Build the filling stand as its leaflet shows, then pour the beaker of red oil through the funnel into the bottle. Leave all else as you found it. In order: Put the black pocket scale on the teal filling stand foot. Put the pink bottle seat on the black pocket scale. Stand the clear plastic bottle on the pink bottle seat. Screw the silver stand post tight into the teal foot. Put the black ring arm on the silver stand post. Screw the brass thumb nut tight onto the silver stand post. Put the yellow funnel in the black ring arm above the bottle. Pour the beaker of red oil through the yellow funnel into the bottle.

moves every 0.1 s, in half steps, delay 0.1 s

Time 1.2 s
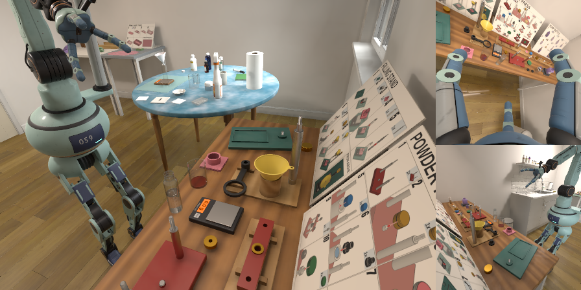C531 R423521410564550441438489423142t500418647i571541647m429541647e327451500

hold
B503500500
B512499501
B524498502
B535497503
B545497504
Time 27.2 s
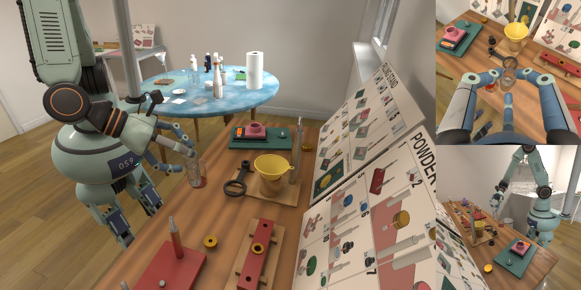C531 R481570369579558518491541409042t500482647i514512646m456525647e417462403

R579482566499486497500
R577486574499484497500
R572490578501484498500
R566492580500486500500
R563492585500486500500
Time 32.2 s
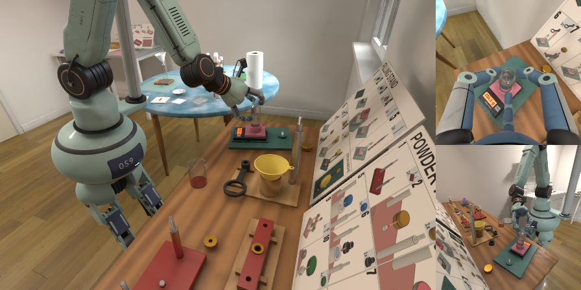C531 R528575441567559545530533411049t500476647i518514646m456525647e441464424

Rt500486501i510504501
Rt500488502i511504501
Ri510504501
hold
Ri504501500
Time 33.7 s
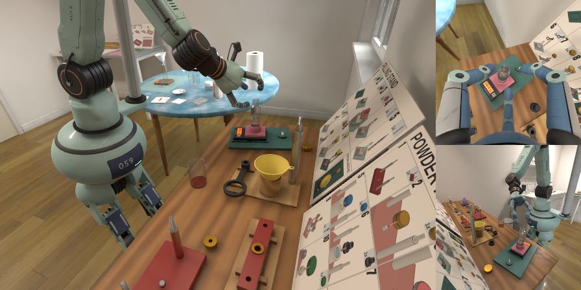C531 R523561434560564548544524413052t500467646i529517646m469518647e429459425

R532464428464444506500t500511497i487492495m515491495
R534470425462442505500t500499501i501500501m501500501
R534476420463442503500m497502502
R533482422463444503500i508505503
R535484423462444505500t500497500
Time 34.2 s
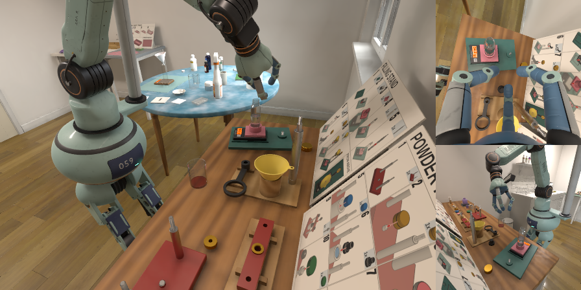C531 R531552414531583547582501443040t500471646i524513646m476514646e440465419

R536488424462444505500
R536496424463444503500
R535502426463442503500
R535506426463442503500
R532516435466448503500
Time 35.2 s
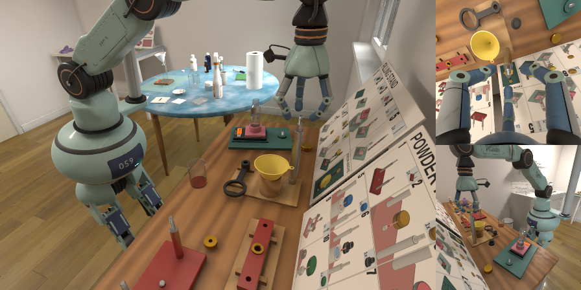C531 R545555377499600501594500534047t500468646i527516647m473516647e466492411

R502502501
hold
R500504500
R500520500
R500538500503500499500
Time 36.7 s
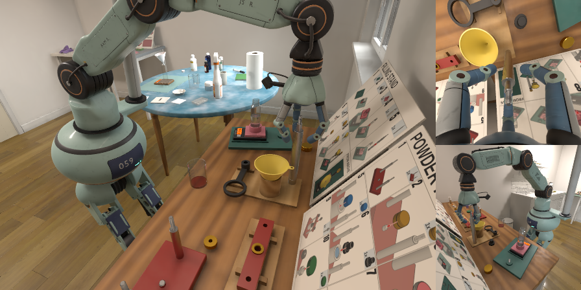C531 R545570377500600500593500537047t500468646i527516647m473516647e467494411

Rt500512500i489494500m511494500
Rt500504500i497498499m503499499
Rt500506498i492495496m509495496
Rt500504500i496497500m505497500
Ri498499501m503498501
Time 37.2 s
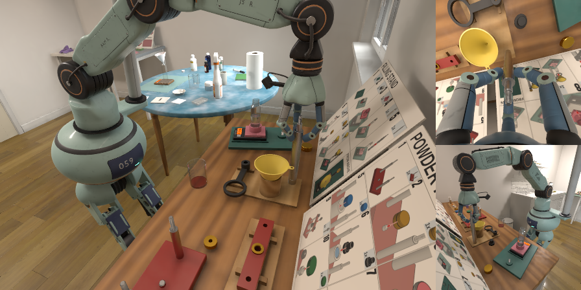C531 R545569377500600500593500537021t500482646i516509646m484509646e467494411

Rt500506498i493497497m507496497
Rt500513492i483491489m517490488
Rt500519488i477487483m523486482
R500488500t500518489i478487484
R500466500
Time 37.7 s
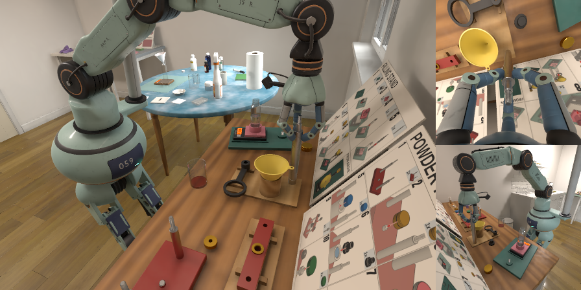C531 R545570377500600500593500537016t500484645i514508645m486508645e467494411

R500452507500492500500
R502454520500480500500
R505462538500464500500
R507472558500448500500
R509480571500438500500
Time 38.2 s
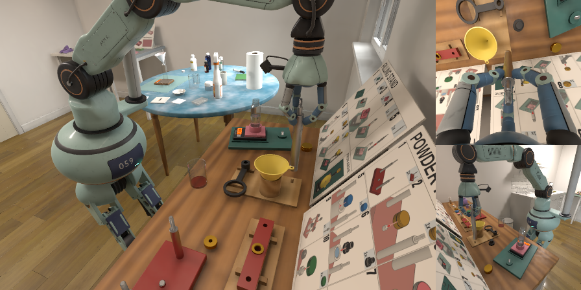C531 R546559381500600500586500550015t500484645i513508645m487508645e466491413

R509484571500438500500
R509488571500438500500
R509490571500438500500
R509490571500438500500
R509490571500438500500
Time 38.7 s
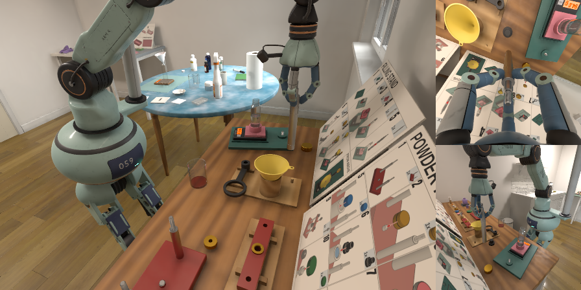C531 R548556401500600500544500590015t500484645i513508645m487508645e465485422

R508492572500438500500
R508494572502438501500
R509494571502438501500
R509496571500438500500
R507496570501442498500
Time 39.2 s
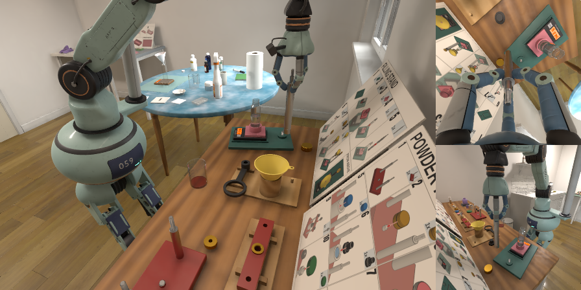C531 R551554420499600500485500599015t500484645i513508645m487508645e465484431

R507498562501446498500
R507502551500454500500
R505506538500466500500
R502506524500478500500
hold
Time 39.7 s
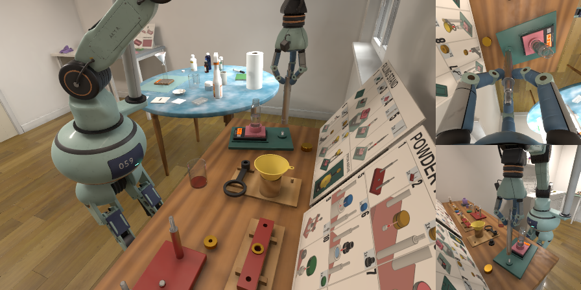C531 R553554436500600500442500582015t500484645i513508645m487508645e466484437

R501500503
hold
hold
R498514499
R498526499
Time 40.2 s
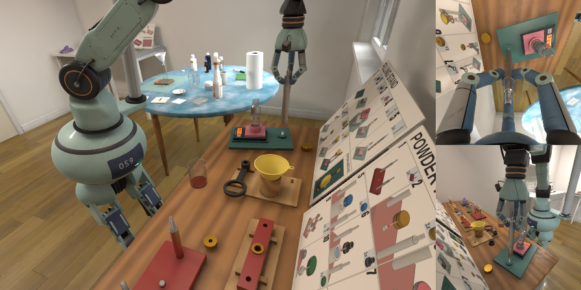C531 R553555437500600500439500579015t500484645i513508645m487508645e467484438

R500532500497500501500
R500530500
R502518501
R500504500
hold
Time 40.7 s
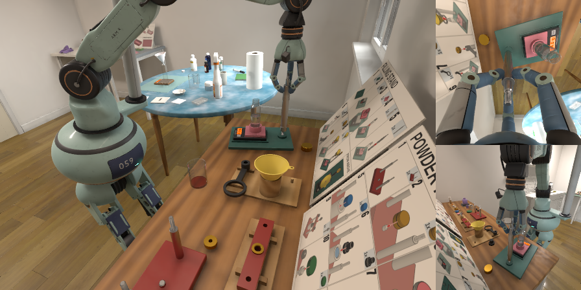C531 R553562437499600498439501579015t500484645i513508645m487508645e468486438

hold
hold
R500504500
R500508500
R500508500
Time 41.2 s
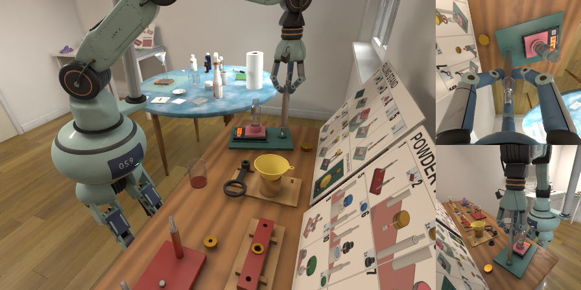C531 R553562437499600498439501579015t500484645i513508645m487508645e468486438

R500508500
R500508500
R500508500
hold
hold
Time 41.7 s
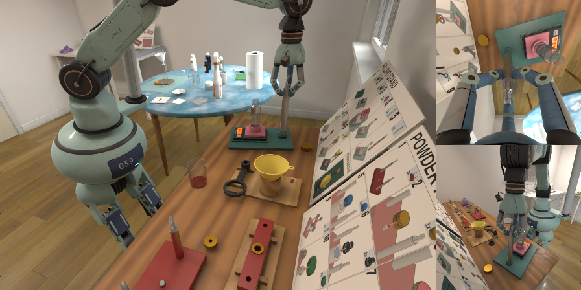C531 R553565437499600498439501579015t500484645i514508645m487508645e468486438

hold
hold
hold
hold
hold
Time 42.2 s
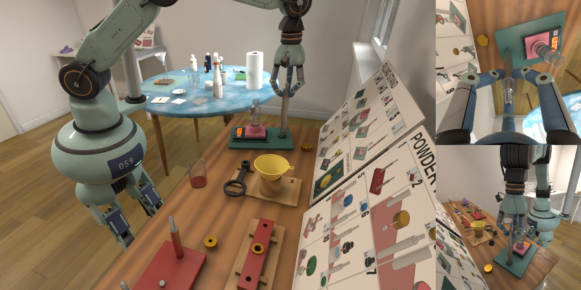C531 R553565437499600498439501579015t500484645i514508645m487508645e468486438

hold
R502498501500544500500
R502500501500588500500
R502500501500606500500
R502500501500606500500i477487485m520486486
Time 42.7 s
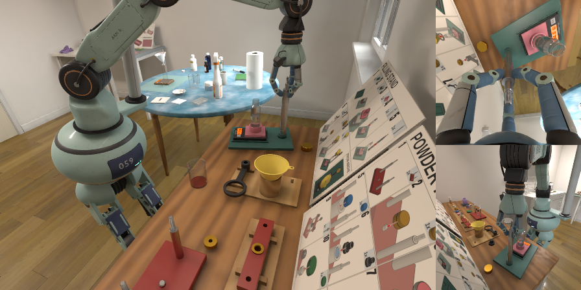C531 R553565437499600498467501594015t500484645i514507645m487508645e468486438

R502500501500606500500
R503500499500606500500
R503500499500606500500
R503500499500608500500
R501500498500606500500
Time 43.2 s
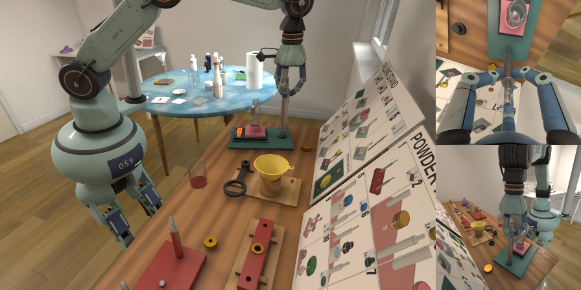C531 R553565437498600499560502580016t500483645i514507645m487508645e469487438

R501500498500604500500
R501500498500606500500
R500500500500606500500
R500500500498606499500
R500500500498604499500
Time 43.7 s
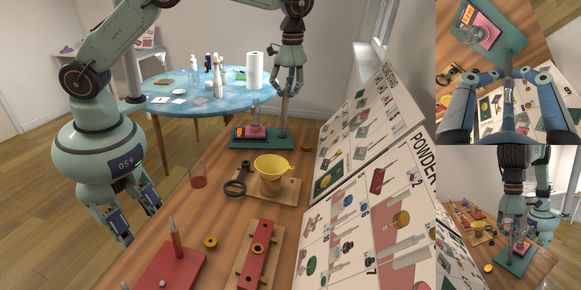C531 R553565437498600501600502493015t500483645i514506645m487508645e469487437

R500500500500604500500i477489485m520485485
R500500500501606498500
R500500500500604500500
R500500500500604500500
R500500500500604500500
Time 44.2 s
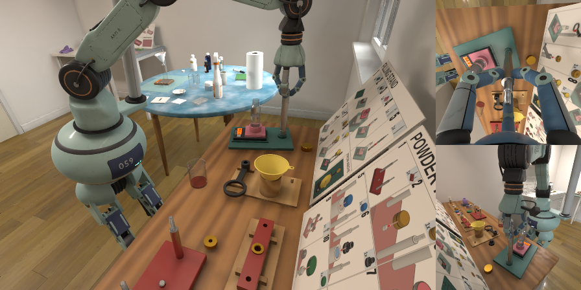C531 R553565437500600501549501413015t500483645i514507645m487508645e468486437

R499500502500604500500
R499500502500606500500
R499500502500604500500
R501500503500604500500
R501500503500604500500
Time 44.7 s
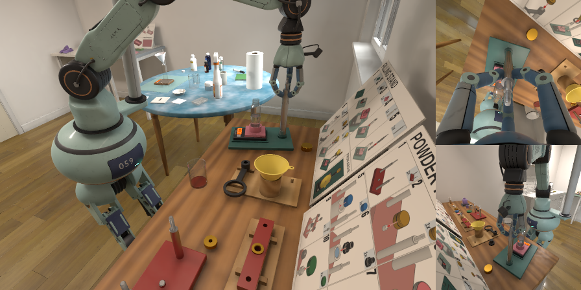C531 R552565437501600500454500411015t500484645i513507645m487508645e467485437

R501500503500604500500
R501500503499598502500
R501500503499562502500
hold
hold
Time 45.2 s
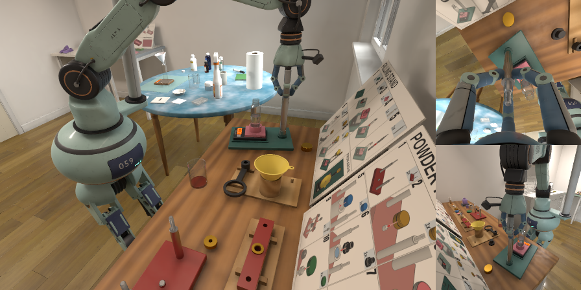C531 R552565437500600499403500477015t500484645i514507645m487508645e467486438

hold
Rt500509496i488494494m511492494
Rt500499500i499500500m501500500
Rt500498500i502501500m498501500
Rt500498500
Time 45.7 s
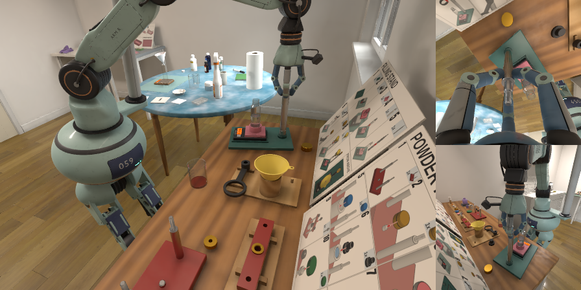C531 R552565437500600499403500478017t500483645i514508645m486508645e467486438

hold
Rm499500500
R500500500500476500500
R500500500500432500500
R501500498500400500500
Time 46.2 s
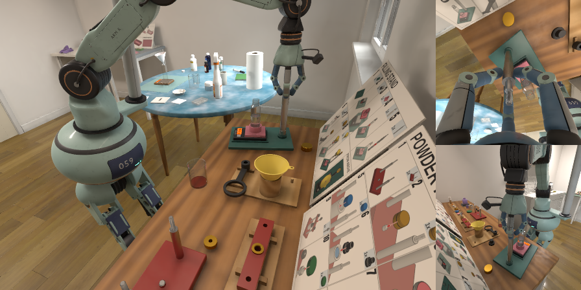C531 R552565437500600499404500470021t500481645i516509645m484509645e467486438

R501500498500392500500
R500500500500390500500
R500500500499388502500
R500500500499390502500
R502502501500390500500
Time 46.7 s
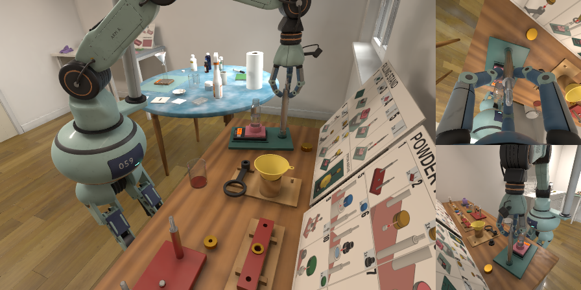C531 R552565437500600499473499404022t500481645i516509645m484509645e468486438

R502500501502390501500
R501500498502390501500
R501500498500390500500
R500500500500388500500m501500499
R500500500500390500500
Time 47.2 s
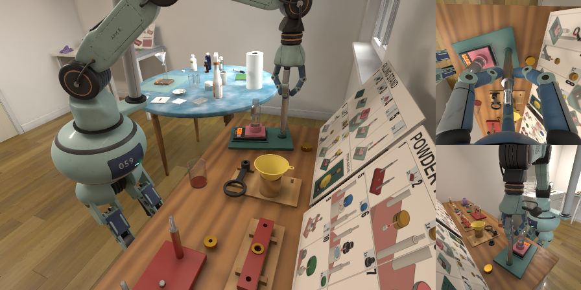C531 R553565437500600500569500428022t500481645i516509645m483509645e468486438

R500500500500390500500m501500500
R500500500500390500500
R500500500500390500500
R500500500500388500500
R500500500500390500500
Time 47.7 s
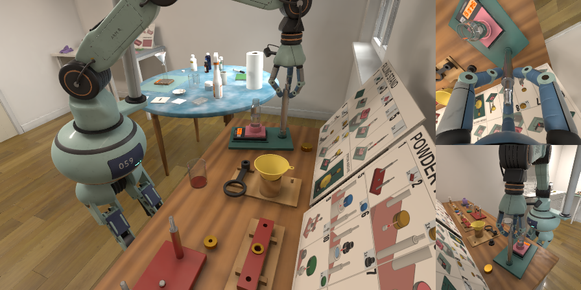C531 R553565437500600500597500524021t500481645i516509645m484509645e468486437

R500500500500390500500
R500500500500390500500
R500500500500390500500
R500500500500390500500
R500500500500390500500
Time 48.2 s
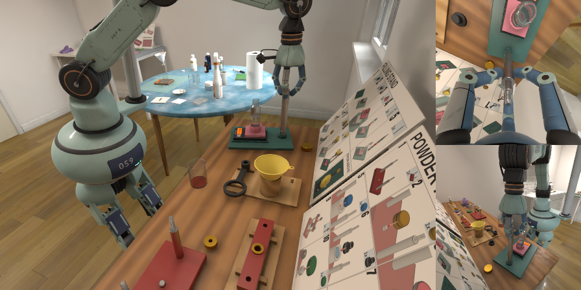C531 R553565437500600500529500596021t500481645i516509645m484509645e468486437

R500500500498388499500
R500500500498390499500
R500500500500390500500
R501500498500392500500
R501500498500392500500
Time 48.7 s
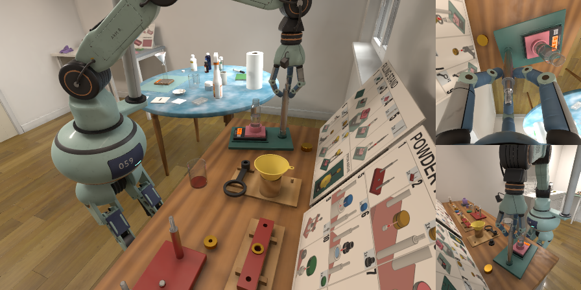C531 R553565437500600500432500573021t500481645i516509645m484509645e468486438

R500500500500416500500
R500500500500458500500
hold
hold
R500500500500500500500t500502501i503501501m498501501
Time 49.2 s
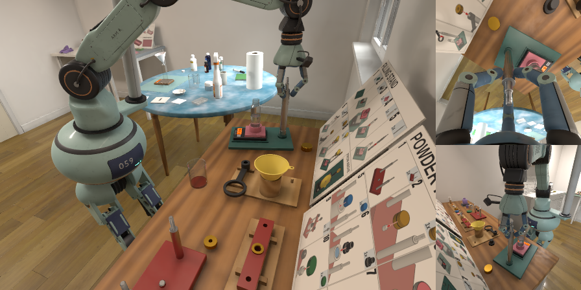C531 R553565437499600499403500522022t500481645i516509645m484509645e468486438

Ri503502501
Rt500503501
hold
Rt500505498i493496498m507496497
Rt500511494i484491493m516491492
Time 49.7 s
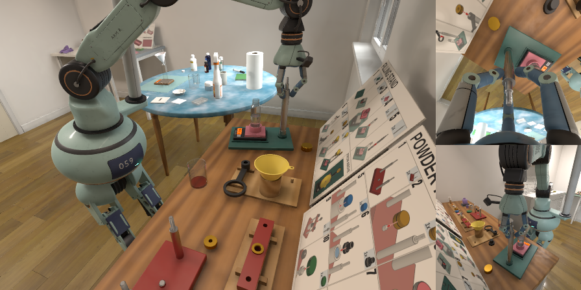C531 R553565437500600499403500522023t500483647i519511646m482510646e468486438

Rt500518489i477487486m523487485
R500500500t500516491i481489488m520488487
R500500500500508500500t500512494i486492492m516491491
R500498500500546500500
R500500500500588500500
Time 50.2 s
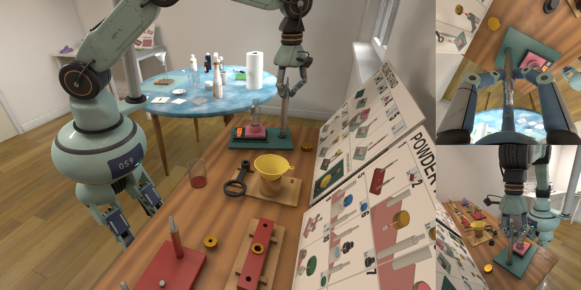C531 R553565437499600499403500525016t500485645i515508645m486508645e468486438

R500500500500606500500t500513493i484492491m516490490
R500500500500610500500t500515492i481491489m518488489
R500500500500608500500t500517491i479489487m520487487
R501500498500610500500t500518490i478489486m521486486
R501500498500610500500
